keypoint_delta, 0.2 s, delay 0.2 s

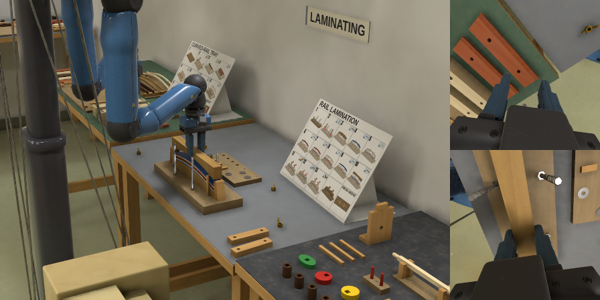R -92 800 2061, 0 100 0, 88 0 47, 30. L -356 738 2522, 4 99 9, -40 10 -91, 44. Base. Camera 935, 0 36 93, 100 -1 0

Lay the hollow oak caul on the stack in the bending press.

R499519500526500513476500487 L500500500 B500500500
